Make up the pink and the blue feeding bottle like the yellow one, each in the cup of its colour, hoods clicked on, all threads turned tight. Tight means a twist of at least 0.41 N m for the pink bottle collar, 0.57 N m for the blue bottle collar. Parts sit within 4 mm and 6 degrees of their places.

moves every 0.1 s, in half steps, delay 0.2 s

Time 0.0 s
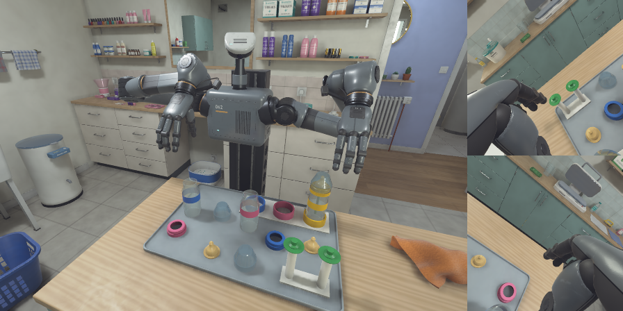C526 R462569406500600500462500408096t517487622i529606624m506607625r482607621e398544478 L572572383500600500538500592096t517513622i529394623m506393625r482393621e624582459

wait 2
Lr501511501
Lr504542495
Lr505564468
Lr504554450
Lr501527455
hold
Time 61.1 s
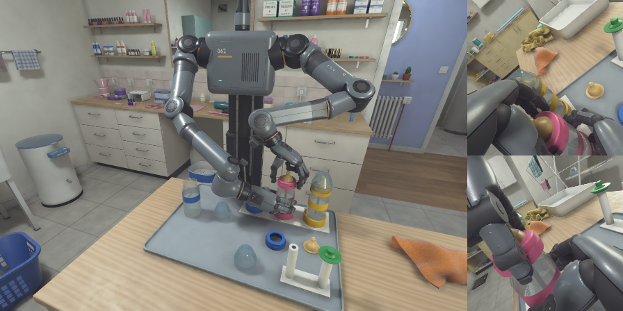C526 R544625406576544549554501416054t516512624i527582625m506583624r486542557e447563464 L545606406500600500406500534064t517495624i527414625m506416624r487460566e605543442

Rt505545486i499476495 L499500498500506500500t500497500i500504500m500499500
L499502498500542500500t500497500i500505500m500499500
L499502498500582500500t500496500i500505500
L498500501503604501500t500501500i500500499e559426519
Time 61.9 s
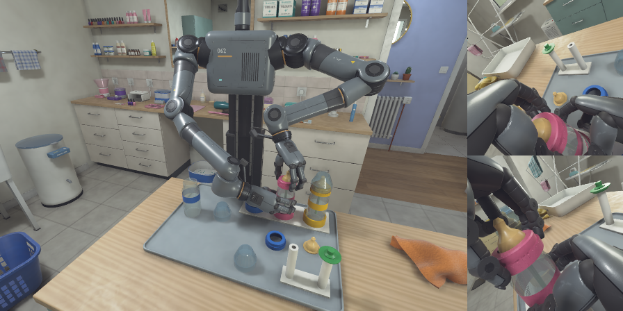C526 R544625406576544548554500416054t517512624i527582624m506583624r486542557e447563464 L544606405500600500470500595055t518490624i527420624m506417624r487460565e619525448

L500500500501612502500t502455487i498524495m500524494r500500497
L502500499501612502500
L502502499501608502500r500500497
L503500498501586502500r500500497
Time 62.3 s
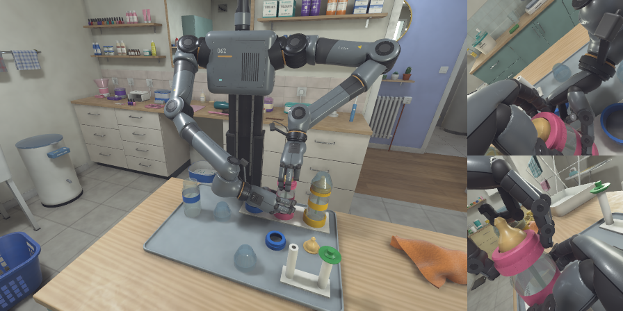C526 R544625406576544548554501416054t517512624i527582624m506583624r486542557e447563464 L543606406501600500549499587053t517489624i526421624m506418624r487460562e626510456

L503500496501560502500
L500500496501544502500r500499498
L500500496500540500500
L498500497500540500500
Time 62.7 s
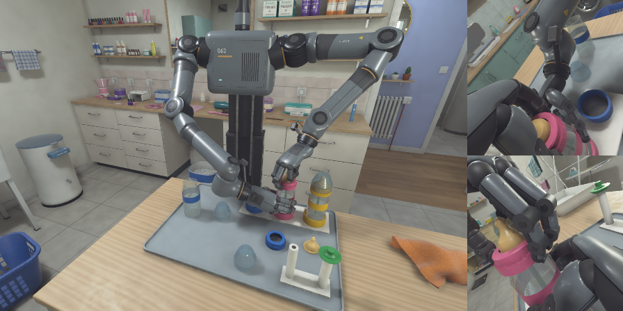C526 R544625406576544549554501416054t517512624i527582624m506583624r486542557e447563464 L544606406500600500585500552053t517490624i526421624m506418624r487460559e625503454

L500500496500532500500i498522496r500499499
L502500495500516500500
hold
hold
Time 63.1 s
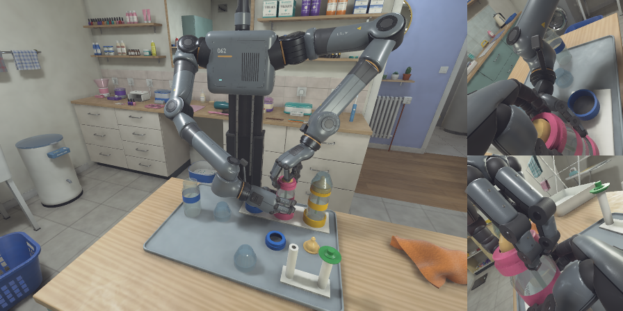C526 R544625405576544549554501416054t517512624i527582624m506583624r486542557e447563464 L543606406500600500595500533053t517490624i526421625m506418625r487458557e619495447

hold
L500500496t502474496i499513498m500513497
L500498496t500498500i500501500m500501500
Lt500501500i500499500m500499500
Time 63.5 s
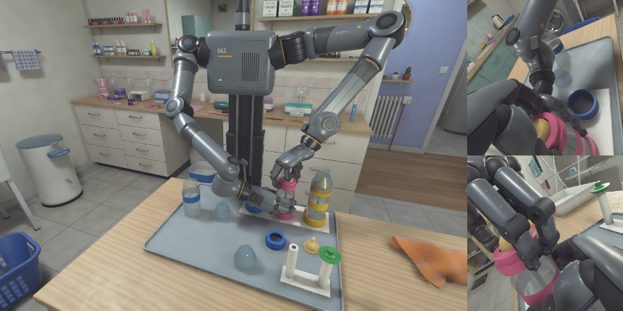C526 R544625405576544549554501416054t517512624i527582624m506583624r486542557e447563464 L544606406500600500595500532054t517490624i526421625m506418625r487458557e619495447

L498496497500498500500t499501500i500498500m500498500
L499498498500486500500t499501500i500498500m500498500
L499498498500474500500t499501500i500498500m500498500
L503500501500466500500t500506499i501493500m500493500r500501503
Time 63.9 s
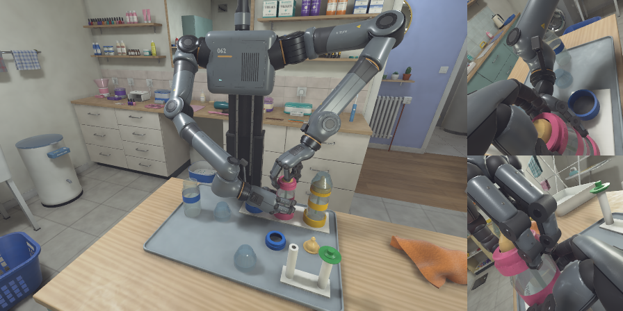C526 R544625405576544549554501416054t517512624i527582624m506583624r486542557e447563464 L543606406500600500593500536059t517493624i527419625m506416625r487458557e621497448

L502500499500464500500t500510499i501489500m500489500r500501505
L502500499498466501500i501491500m500492500r500502506
L499500498497466499500t500503500m500497500r500501506e508520514
L497502499499446498500t500498501
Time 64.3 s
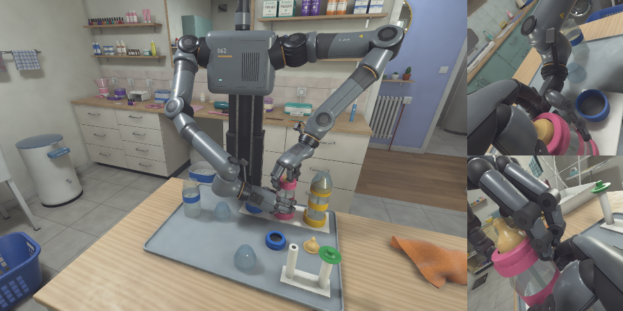C526 R544625406576544549554500416054t517512624i527582624m506583624r486542557e447563464 L544606406500600500581500558077t517502623i528409625m506407625r487459562e626505456

L497500499500416500500r500500503
L500500500498396501500t500497500
L501498497498390501500
L499500498498388501500
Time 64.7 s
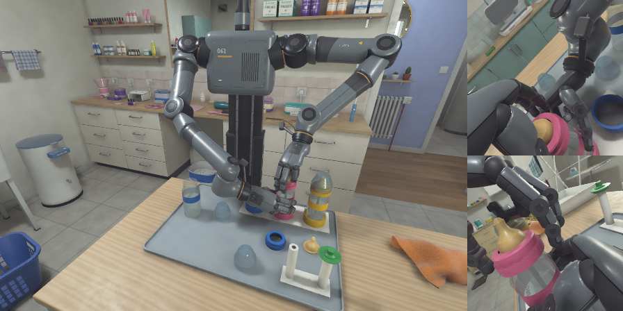C526 R544625406576544549554500416054t517512624i527582624m506583624r486542557e447563464 L544606406501600500538500593076t517500624i528408625m506407625r487460566e626513457

L500502500499388498500
L501502502501390497500e444586453
L501502502501390497500e435574449
L499502503499390498500
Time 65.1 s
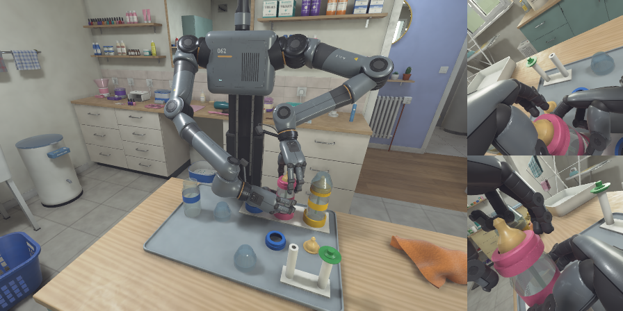C526 R544625406576544549554500416054t517512624i527582624m506583624r486542557e447563464 L544606405499600500458500591075t517499623i528408625m506407625r487460566e619530449

L497502504501392497500e431568468
L497502504502418499500e446540473
L498500501502462499500
hold
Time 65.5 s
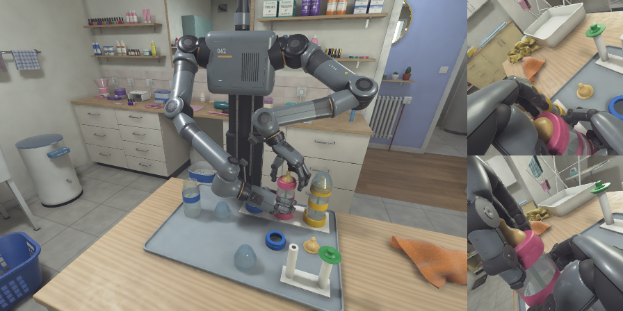C526 R544625406576544549554500416054t517512624i527582624m506583624r486542557e447563464 L545606405499600499408500538075t517499623i528408625m506407625r487460566e606543442

hold
L499500503502500499500t500498500
L498502501t500494500i500505500m500505500
hold
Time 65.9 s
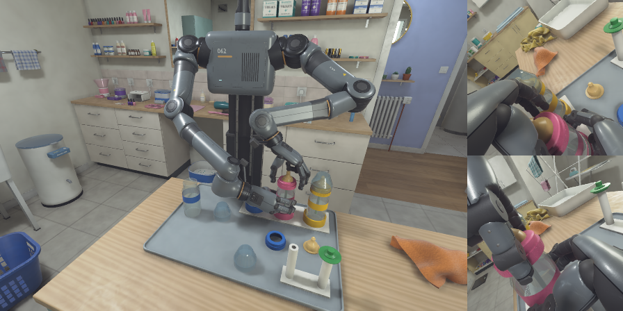C526 R544625406576544549554500416054t517512624i527582624m506583624r486542557e447563464 L545606406500600500406500534075t517499623i528408625m506407625r487460566e605543442

Lt500494500m500505500
Lt500495500i500505500m500505500
Lt500495500i500505500m500505500
Lt500499500i500505500m500505500
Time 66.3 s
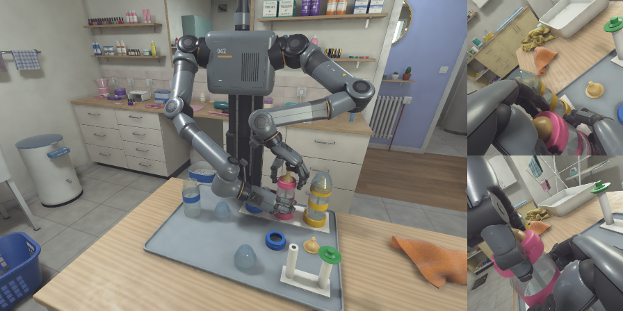C526 R544625406576544549554500416054t517512624i527582624m506583624r486542557e447563464 L545606406500600500406500534063t517492623i527413625m506413625r487460566e605543442

Lt500501500i500505500m500505500
L500500500500508500500t500499500i500501500m500501499
L500500500500546500500t501481499i499507500m500507499r500500499
L497502499500586500500t502464493i499515498m500514496r500500497e546442508
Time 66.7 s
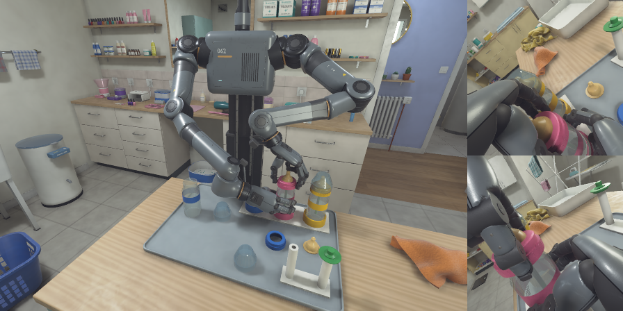C526 R544625406576544549554500416054t517512624i527582624m506583624r486542557e447563464 L545606406500600500407500536059t517492623i527418625m506417625r487460566e605543442

L500500500500606500500t503454487i498522496m500521494
L500500500500612500500r500500497
L499500498500612500500t504455487i498524496m500523494r500500497
L499500498500612500500e556414547
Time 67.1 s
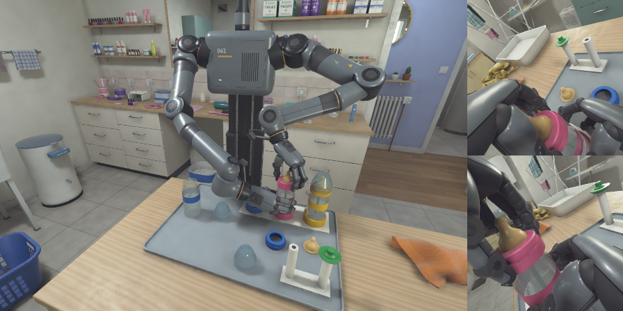C526 R544625406576544549554501416054t517512624i527582624m506583624r486542557e447563464 L544606406500600500453500588054t516488623i527418625m506417624r487460563e616530446

L500502500501614502500r500500497
L500502500501612502500
L500502500501612502500t506455486r500500497
L500502500501606502500
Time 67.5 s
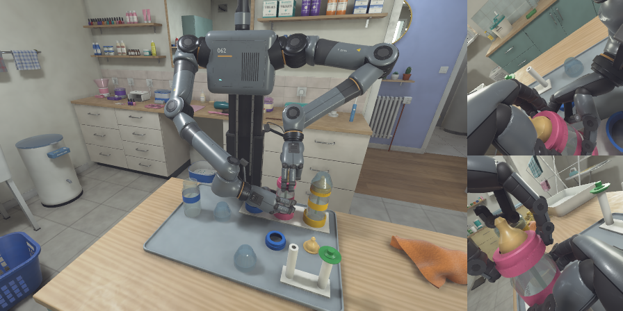C526 R544625406576544548554500416054t517512624i527582624m506583624r486542557e447562464 L544606406501600500533499594054t515488624i527419625m506418624r487460560e626513455

L501502497501584502500
L500502496501558502500r500499499
L498502497501544502500
L497500499501542502500
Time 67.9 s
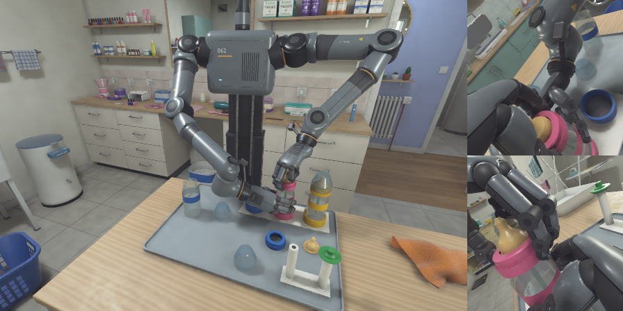C526 R544625406576544548554500416054t517512624i527582624m506583624r486542557e447563464 L544606406501600500579499561054t516488624i527419625m506418624r487460558e626506456

L497502499500540500500r500499499
L498500497498530501500
L498500497500514500500
hold
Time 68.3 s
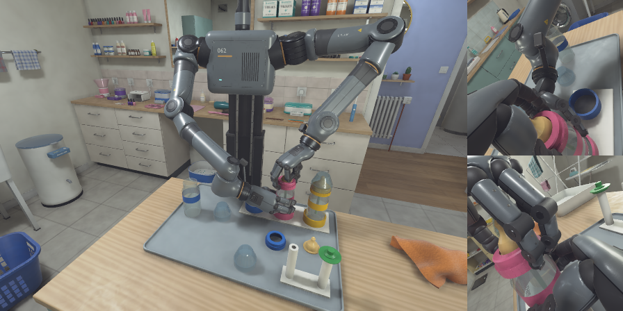C526 R544625406576544548554500416054t517512624i527582624m506583624r486542557e447563464 L544606406501600500594500534054t516489624i527419625m506418624r487458557e620496448

hold
Lt505456488i498521496m500521495r500499500
Lt502478497i499510499m500510498
L498498497t500501500i500500501m500501500r500501500
Li500499500m500499500r500501500
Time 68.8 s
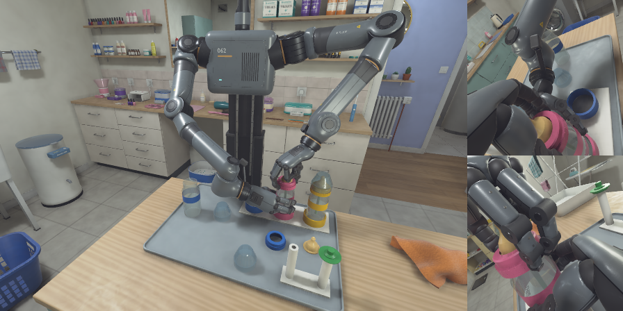C526 R544625406576544548554500416054t517512624i527582624m506583624r486542557e447563464 L544606406501600500595499532054t516489624i527419625m506418624r487458557e619495446

L497496499499498503500t500501500i500498500m500498500
L497498499501486502500t500501500i500498500m500497500
L500500500500472500500t500501500i500496500m500496500
L503500501499464498500t500507499i501492500m500492500r500501504
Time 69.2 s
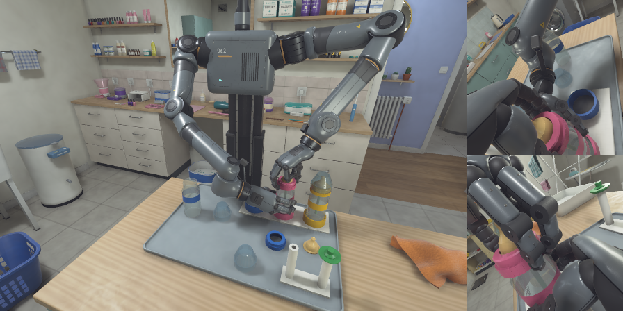C526 R544625406576544549554500416054t517512624i527582624m506583624r486542557e447562464 L543606406500600500594500534059t516493624i527417625m506416625r487458557e621497448

L503500501500464500500t501509499i501490499m500490500r500501505e522532531
L501500497498464501500i501493500m500493500r500501508
L499500498498456501500t501502501i500498500m500498500
L499500498500432500500t500498501r500500505
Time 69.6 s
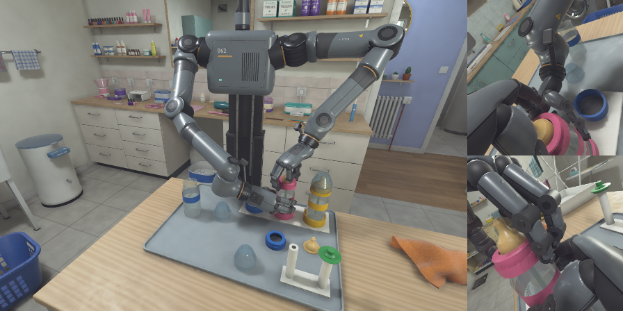C526 R544625406576544549554500416054t517512624i527582624m506583624r486542557e447563464 L544606406500600500583499556076t516500623i528408625m506407625r487460561e626505455

L499500498500408500500i500501500
L499500498498396501500
L499500498497396499500t500499500e480564472
L500502500499396498500
